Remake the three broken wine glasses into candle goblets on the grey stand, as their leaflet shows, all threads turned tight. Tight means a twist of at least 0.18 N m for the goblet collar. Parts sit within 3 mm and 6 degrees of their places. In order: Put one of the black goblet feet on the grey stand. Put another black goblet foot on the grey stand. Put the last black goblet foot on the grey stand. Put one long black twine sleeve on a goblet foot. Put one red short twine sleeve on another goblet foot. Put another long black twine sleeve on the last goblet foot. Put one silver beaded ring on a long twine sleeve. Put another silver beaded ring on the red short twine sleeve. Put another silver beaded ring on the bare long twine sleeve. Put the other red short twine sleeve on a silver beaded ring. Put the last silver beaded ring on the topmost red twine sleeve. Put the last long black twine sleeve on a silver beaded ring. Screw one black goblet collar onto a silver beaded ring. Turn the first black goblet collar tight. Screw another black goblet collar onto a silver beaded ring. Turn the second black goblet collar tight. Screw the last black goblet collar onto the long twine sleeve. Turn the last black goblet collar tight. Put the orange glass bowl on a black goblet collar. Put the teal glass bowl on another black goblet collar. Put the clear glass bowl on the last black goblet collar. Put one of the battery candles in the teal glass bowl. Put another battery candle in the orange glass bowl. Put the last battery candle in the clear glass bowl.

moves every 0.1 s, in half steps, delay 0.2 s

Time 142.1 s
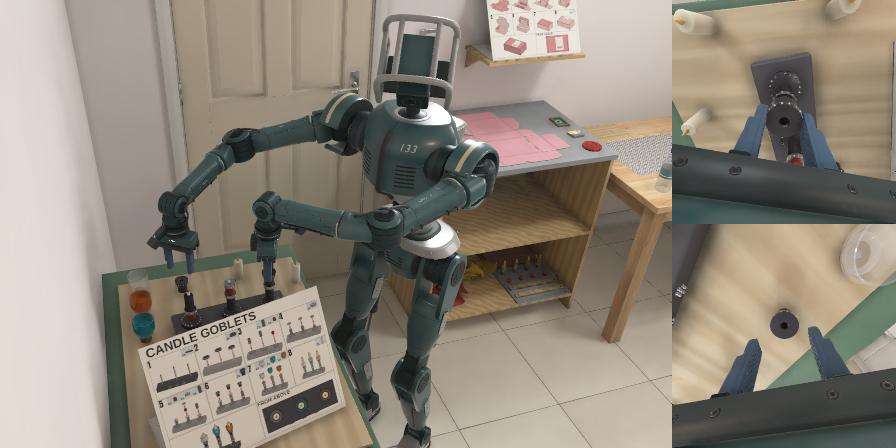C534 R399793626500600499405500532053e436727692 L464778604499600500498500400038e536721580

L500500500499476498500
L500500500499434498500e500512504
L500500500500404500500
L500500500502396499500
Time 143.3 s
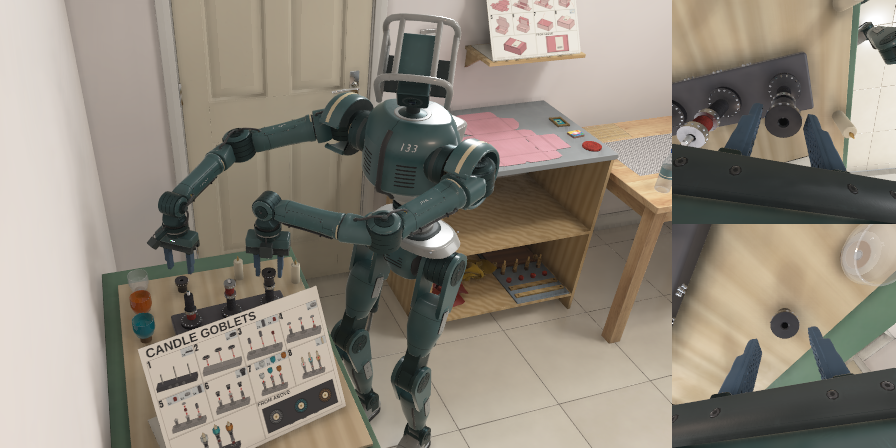C534 R399793626500600499405500532053e436727691 L464778604500600499600500504047e535724581

L500500500500396500500
L500500500499396498500e500514504
L498500501502396499500
L500500500502396499500
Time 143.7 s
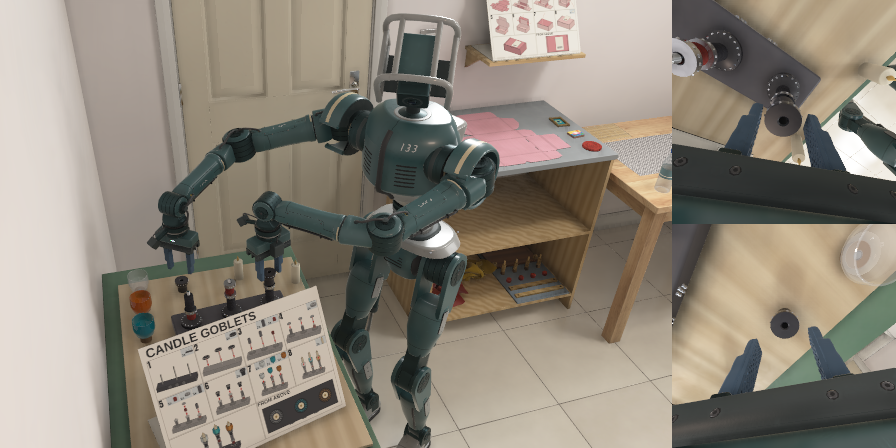C534 R399793626500600499405500532053e436727691 L464778604500600500567500574047e536726581

L500500500501396497500
L500500500499396498500
L500500500500394500500
L500500500502394499500
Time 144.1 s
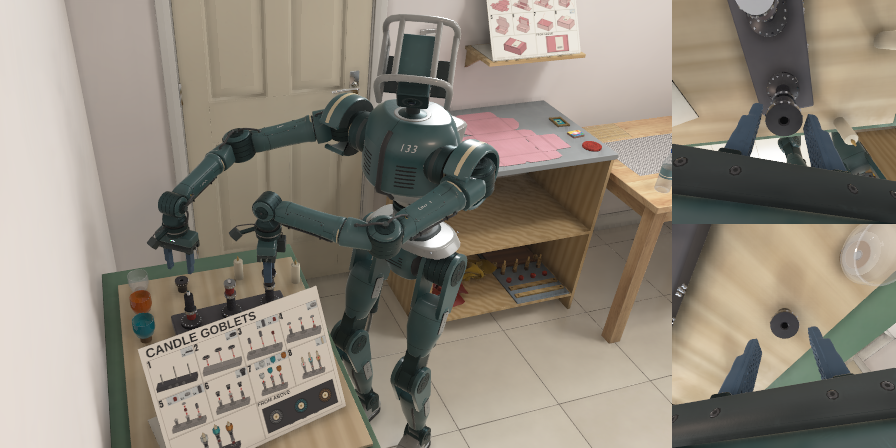C534 R399793626500600499405500532053e436727692 L464778604501600500494500600047e536728582

L499500498502396499500
L500500500501396497500e502518508
L500500500501396497500
L500502500499396498500
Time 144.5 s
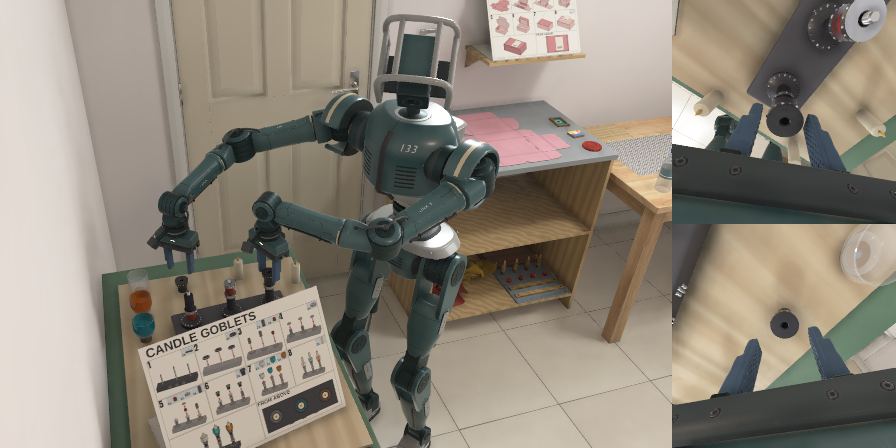C534 R399793626500600499405500532053e436727692 L464778604500600501424500565047e536730582

L500500500500396500500
L500500500502396499500
L500500500502394499500
L500500500501394497500
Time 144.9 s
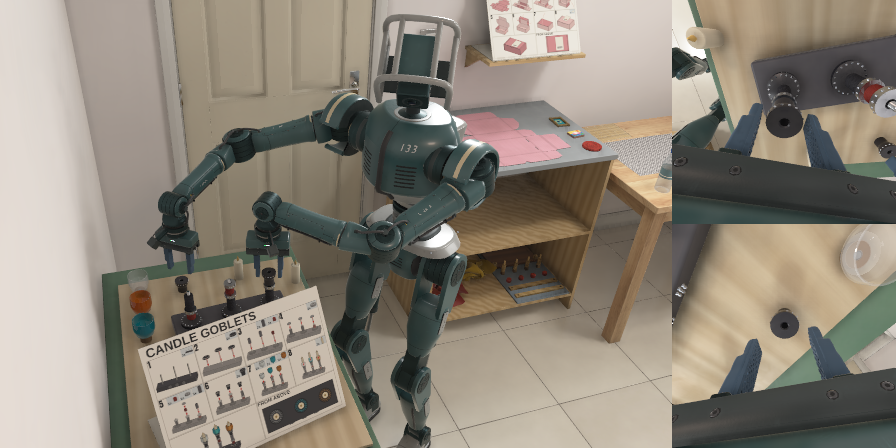C534 R399793626500600499405500532053e436727691 L464778604500600500400500491047e536734584

L500500500499420498500
L500500500500462500500
L500500500500490500500
hold
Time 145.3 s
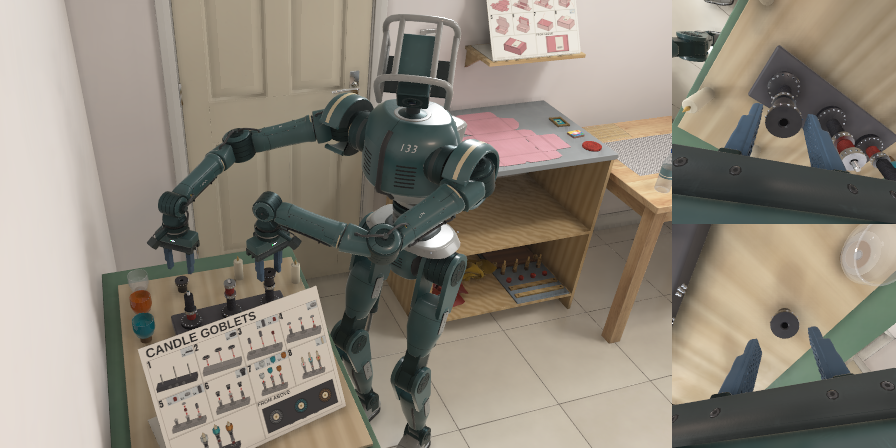C534 R399793626500600499405500532053e436727691 L464778604500600500432500427047e536736585

L500500500500500500483
hold
hold
hold
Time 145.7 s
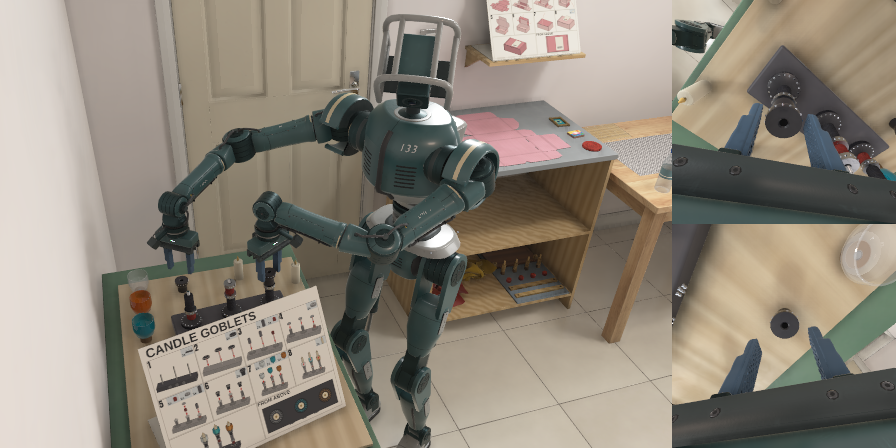C534 R399793626500600499405500532053e436727691 L464778604500600500435500424042e536737585

hold
hold
L500502500500524500493
L500502500500568500504
L500502500498596501500e500492496
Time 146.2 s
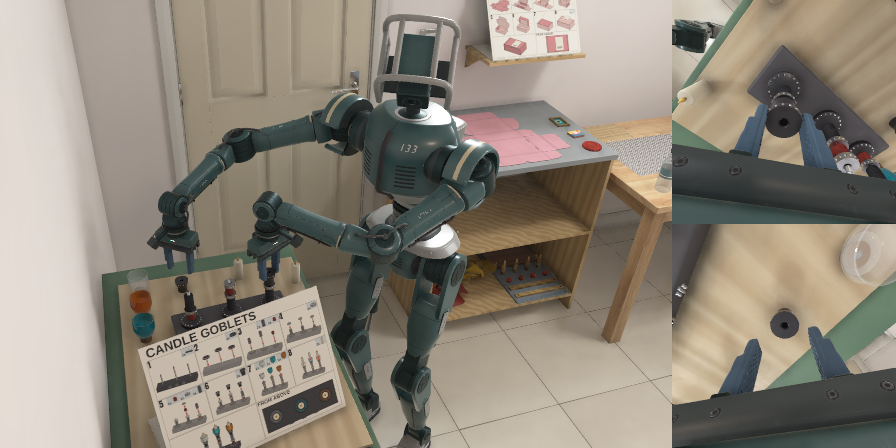C534 R399793626500600499405500532053e436727691 L464778604500600500435500424036e536737585

L500502500498604501500
L501502502499606503500
L501500502499604503500
L501500502498604501500
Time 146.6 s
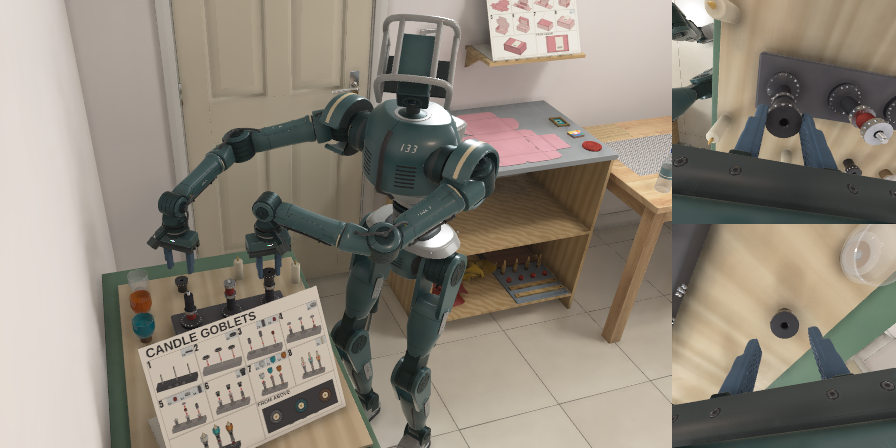C534 R399793626500600499405500532053e436727691 L464778604500600500403500477036e536734584

L503500501498604501500
L503500501498604501500
L504500503501604502500
L504500503501606502500
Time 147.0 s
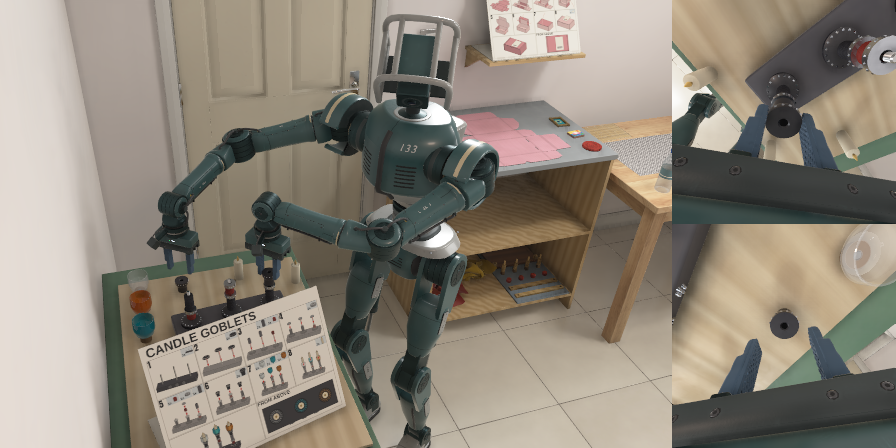C534 R399793626500600499405500532053e436727692 L464778604500600500416500554036e536731583

L504500503498606501500e501496497
L504500500498606501500
L504500500500604500500
L504500500500606500500
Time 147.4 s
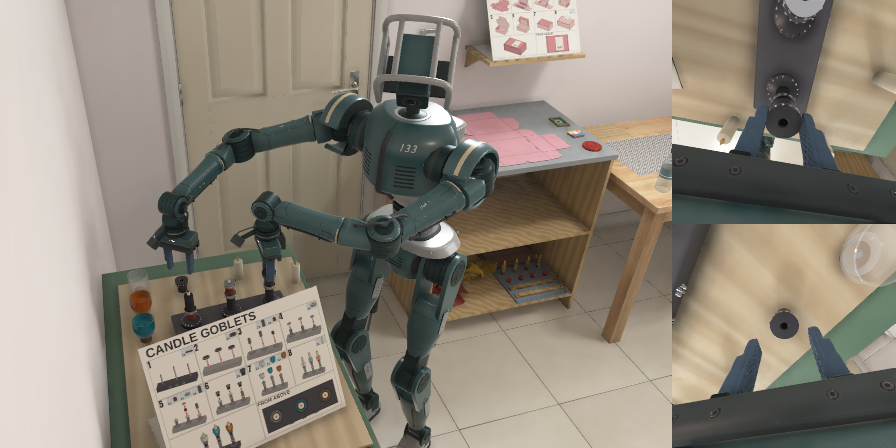C534 R399793626500600499405500532053e436727691 L464778604500600500479500598036e535729582

L504500500500604500500
L504500500498604501500
L504500498498606501500
L504500498498606501500
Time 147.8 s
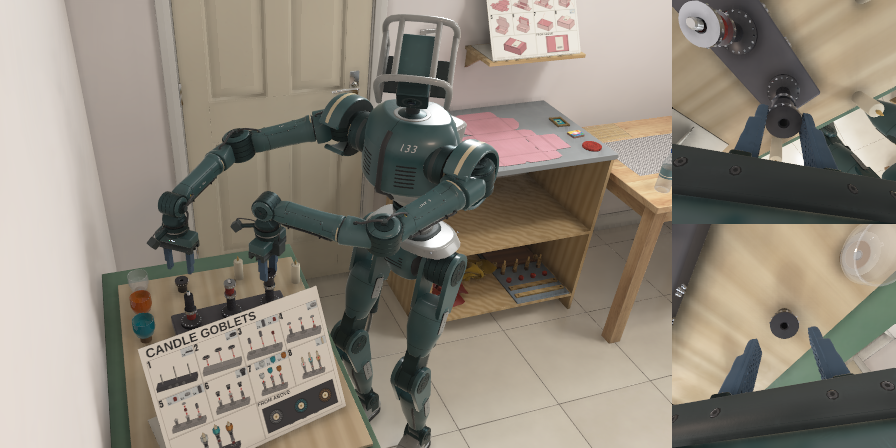C534 R399793626500600499405500532053e436727692 L464778604500600500563500578036e535726581

L504500498498604501500
L502500499498604501500
L502500499497606504500
L502500499497604504500e503500496
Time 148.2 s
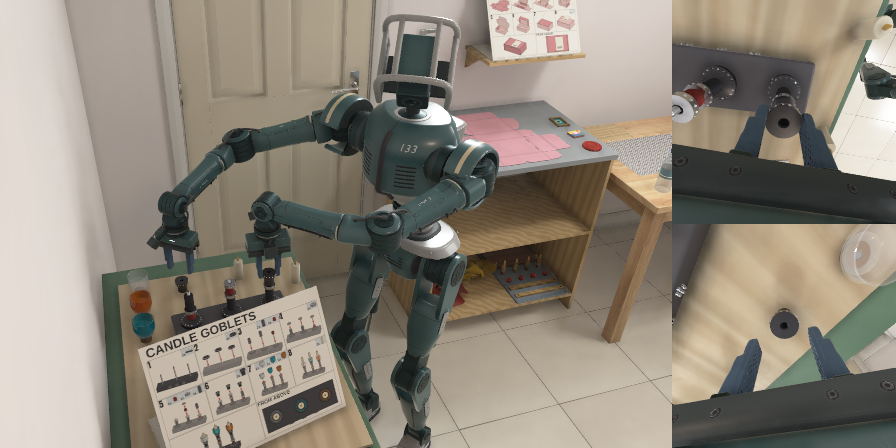C534 R399793626500600499405500532053e436727692 L464778604501600500598499519036e535724581

L502500499499604503500
L502500499499606503500
L500500500499606503500
L500500500499604503500
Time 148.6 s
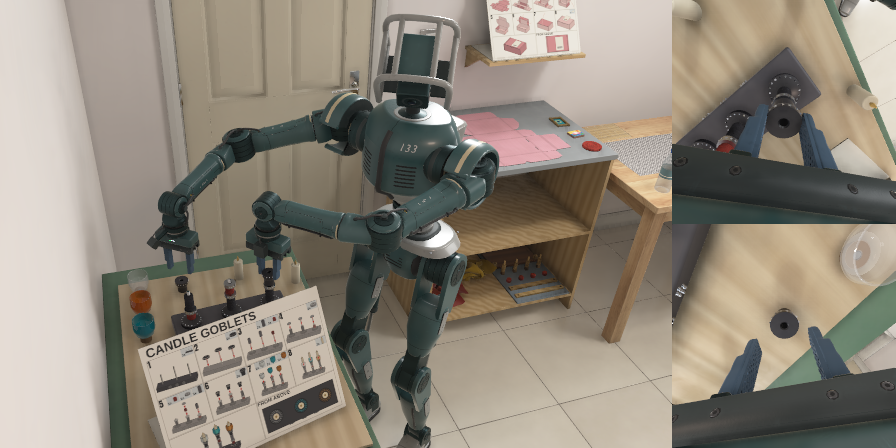C534 R399793626500600499405500532053e436727691 L464778604501600500576499435036e535723580

L500500500499604503500
L500500500501582502500
L500500500501540502500
hold
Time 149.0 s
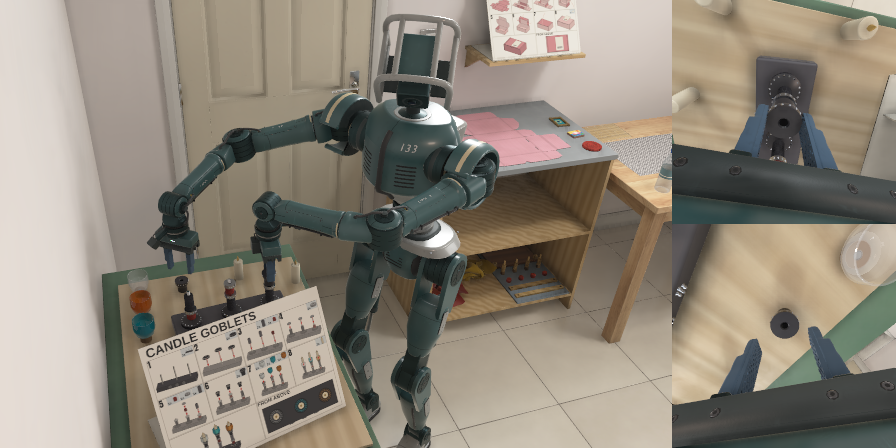C534 R399793626500600499405500532053e436727691 L464778604500600500516500401036e535722580

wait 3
L499500503
hold
hold
L499498503500500500511
hold
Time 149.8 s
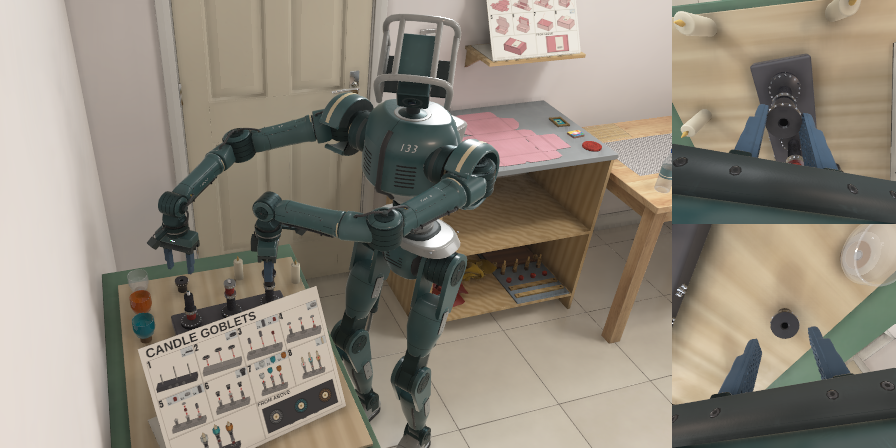C534 R399793626500600499405500532053e436727691 L464778604500600500499500400036e536721580

hold
hold
L500502500500476500500
L500502500502434499500
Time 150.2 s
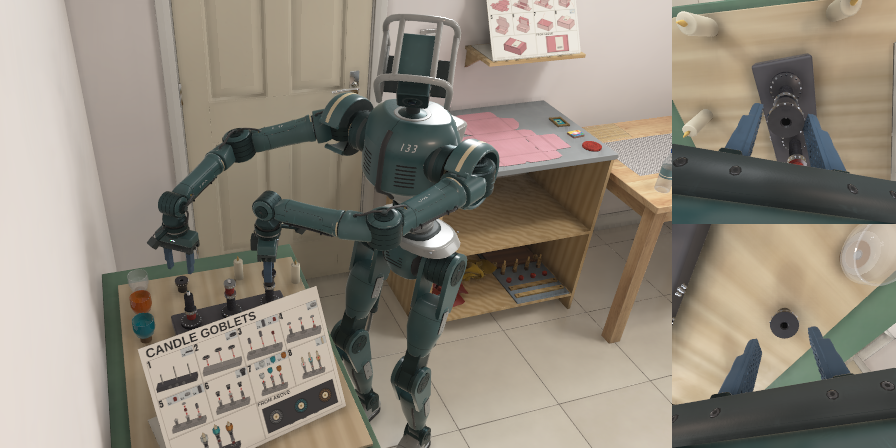C534 R399793626500600499405500532053e436727691 L464778604500600500499500400047e535721580

L500500500502404499500
L501500497500396500500e504510498
L500500500500396500500
L500500500502396499500
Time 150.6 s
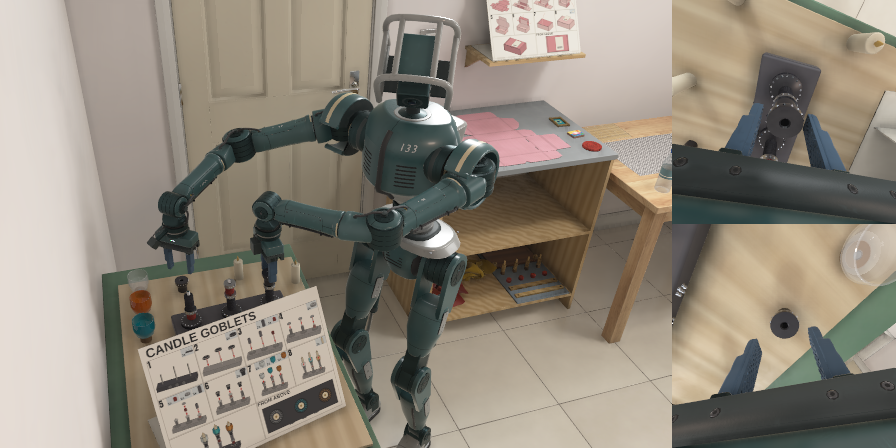C534 R399793626500600499405500532053e436727691 L464778604500600500550500413047e535722580

L500500500502394499500
L500500500502396499500
L500500500502394499500
L500500500501394497500
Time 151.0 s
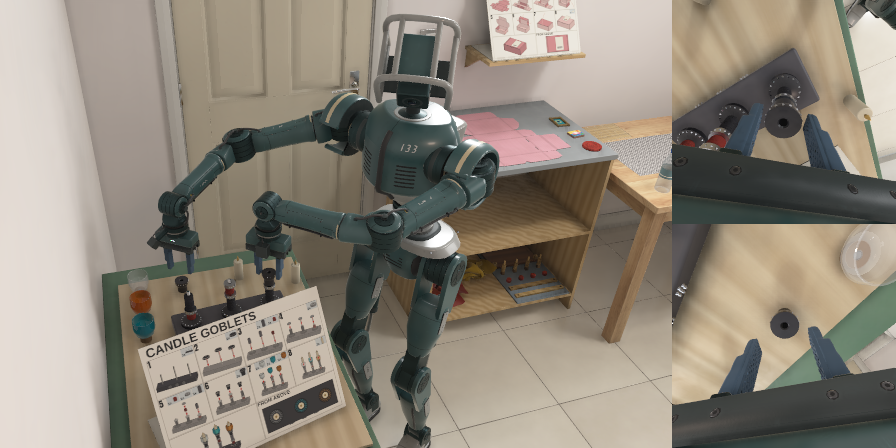C534 R399793626500600499405500532053e436727691 L464778604500600500597500474047e536723580

L500500500501396497500e500512504
L500500500500396500500
L500500500500394500500
L500500500502394499500
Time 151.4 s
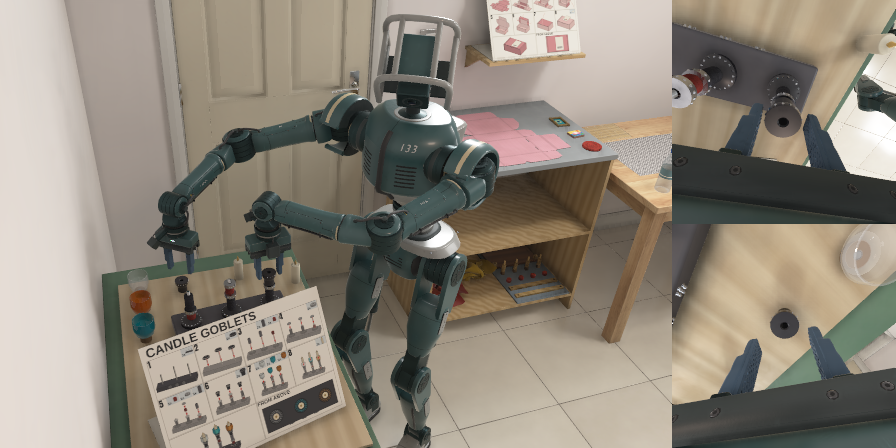C534 R399793626500600499405500532053e436727691 L464778604500600500586500551047e535725581

L500500500502396499500
L500500500501394497500
L500500500501396497500
L500500500500396500500e502516504
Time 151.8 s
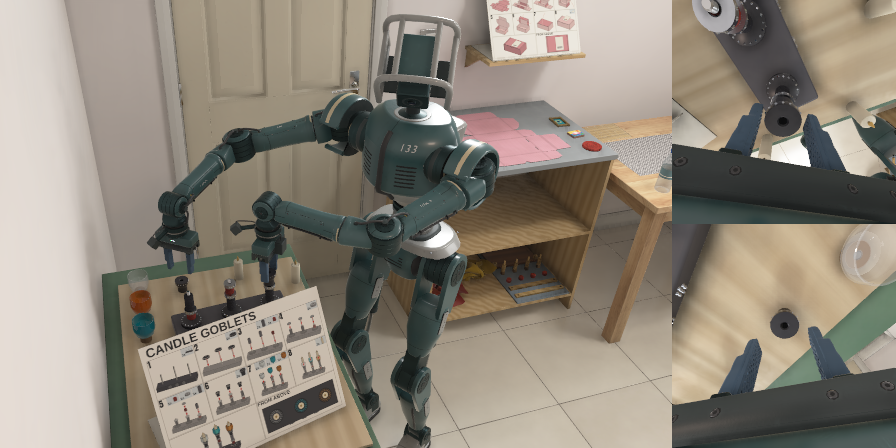C534 R399793626500600499405500532053e436727692 L464778604500600500523500597047e536727581

L500500500500394500500
L500502500501396497500
L500500500501396497500
L500500500500396500500
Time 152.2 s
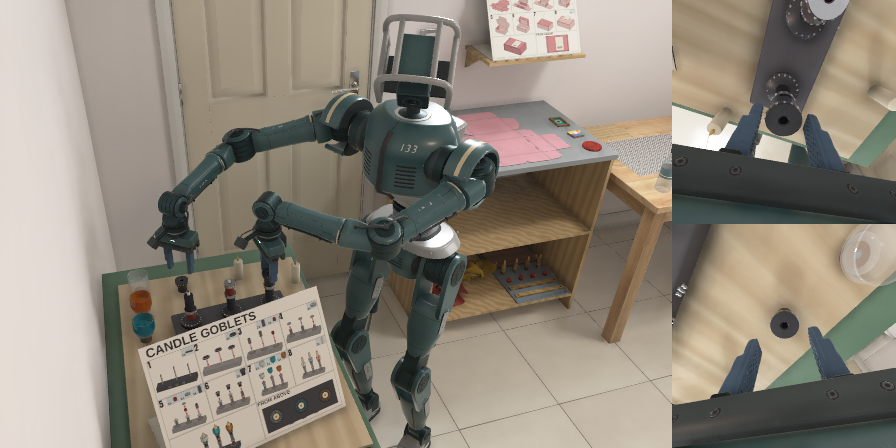C534 R399793626500600499405500532053e436727692 L464778604500600500438500579047e536730582

L500500500500396500500
L500500500502394499500
L500500500501396497500e501518511
L500500500501396497500
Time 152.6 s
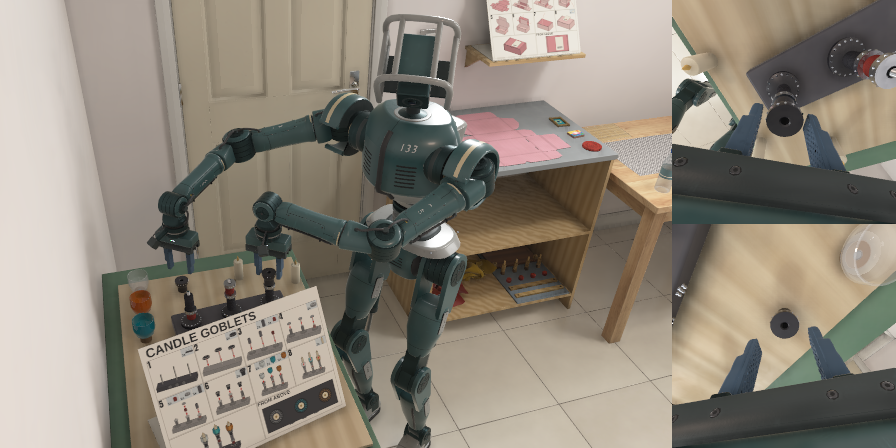C534 R399793626500600499405500532053e436727692 L464778604500600500402500520047e536732583

L500500500502396499500
L500502500500396500500
L500502500499418498500
L500500500500460500500
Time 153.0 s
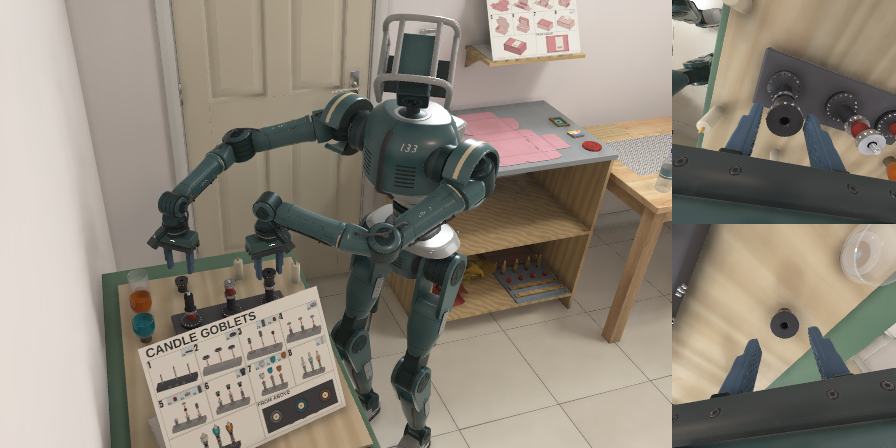C534 R399793626500600499405500532053e436727691 L464778604499600501417500444047e536735585

hold
hold
L500500500500502500484
hold
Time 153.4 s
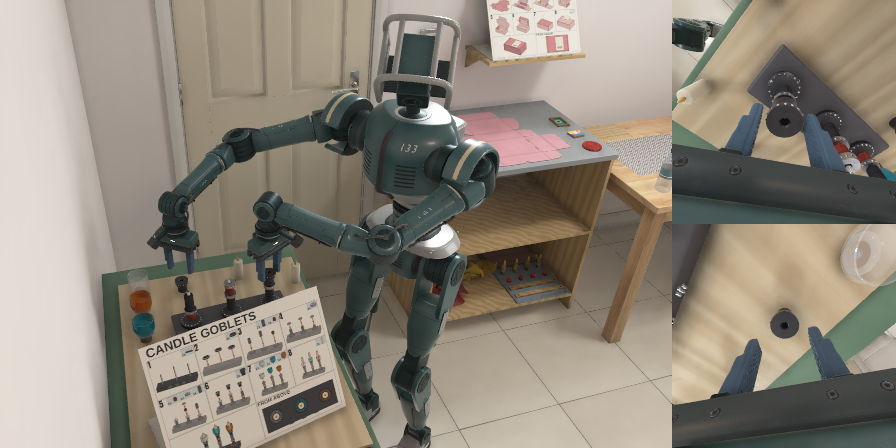C534 R399793626500600499405500532053e436727691 L464778604499600500435499424047e536737585

hold
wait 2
L503500501501500497493
L501500502499524498504
L501500502500566500500
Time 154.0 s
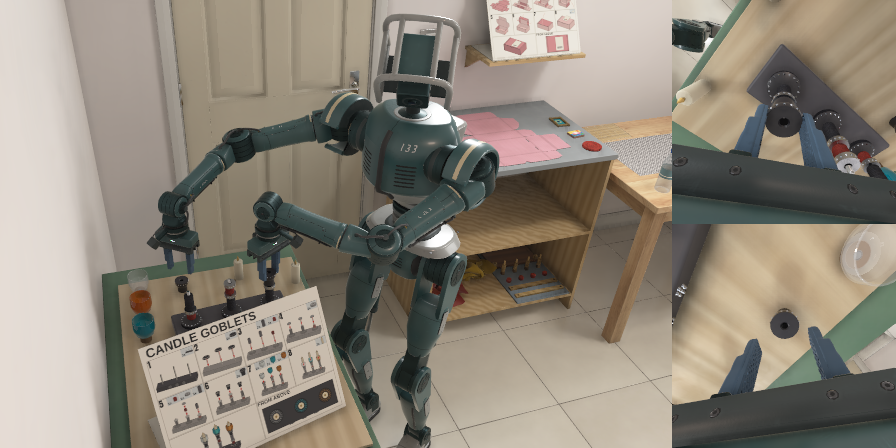C534 R399793626500600499405500532053e436727691 L464778604499600500435499424036e536737585

L501500502500594500500
L501500502500604500500
L501500502498606501500
L501500502499606503500
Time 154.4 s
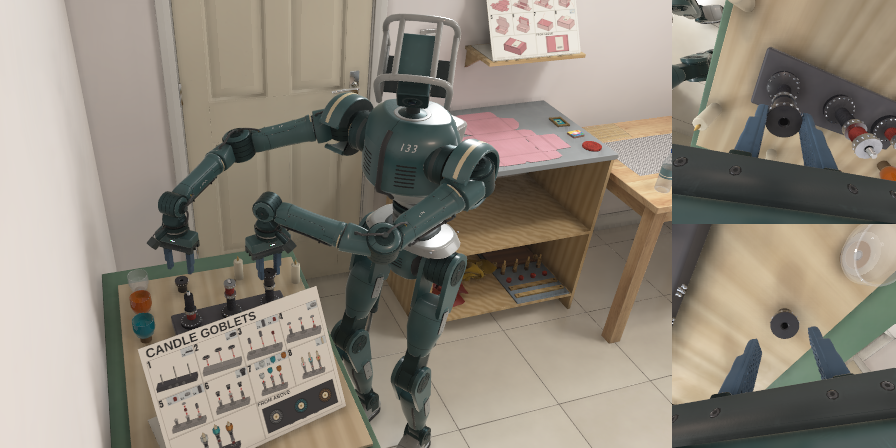C534 R399793626500600499405500532053e436727691 L464778604500600500410500457036e536735584

L501500502499606503500e502494495
L501500502499606503500
L501500502501606502500
L501500502501606502500
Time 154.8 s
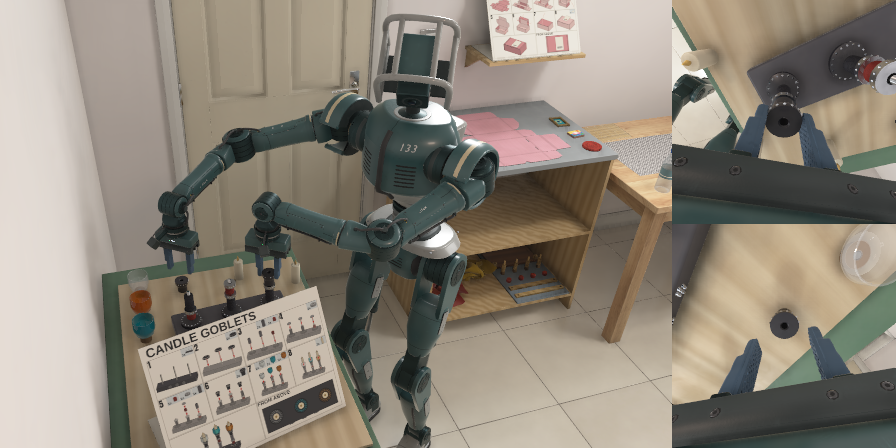C534 R399793626500600499405500532053e436727691 L464778604500600500406500535036e536732583

L501500502501606502500
L501500502501606502500
L501500502501606502500
L501500502499606503500
